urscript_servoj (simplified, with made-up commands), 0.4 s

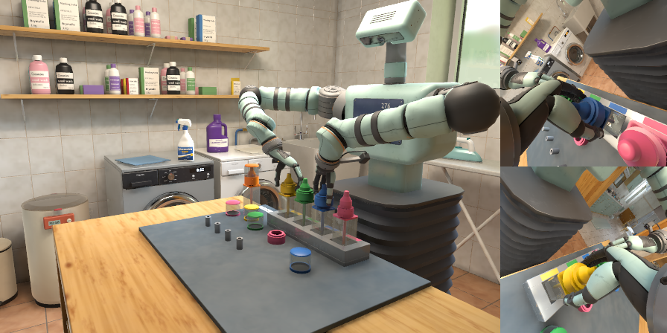R joints 79 68 -86 123 130 -56 -42, 322 -119 1009, 1 -1 -100, -38 92 -1, 60, tips 13 3 105, 18 75 105, 3 76 105. L joints 82 54 -86 119 123 -53 -30, 320 44 1009, 1 1 -100, 40 92 1, 60, tips 13 -3 105, 18 -76 105, 3 -76 105. Torso joints 326. Base. Camera 979 761 1284, -50 -84 -19, -86 51 0
right: servoj([1.3738, 1.1839, -1.4957, 2.1463, 2.2691, -0.9768, -0.7251])
right: rq_move(64)
right: set_thumb([0.013, 0.003, 0.105])
right: set_index([0.018, 0.075, 0.105])
right: set_middle([0.003, 0.076, 0.105])
left: servoj([1.4386, 0.9447, -1.4958, 2.0843, 2.1473, -0.9333, -0.5210])
left: rq_move(65)
left: set_thumb([0.013, -0.003, 0.105])
left: set_index([0.018, -0.076, 0.105])
left: set_middle([0.003, -0.076, 0.105])
set_torso([0.326])
set_base([0.000, 0.000, 0.0000])

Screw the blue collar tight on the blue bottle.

right: servoj([1.4149, 0.9464, -1.4627, 1.9122, 2.6375, -1.5878, -1.1955])
right: rq_move(62)
right: set_thumb([0.013, 0.002, 0.105])
right: set_index([0.018, 0.076, 0.105])
left: servoj([1.4666, 1.0159, -1.5773, 2.3490, 1.2448, -0.8252, 0.8150])
set_base([0.000, 0.000, -0.0001])
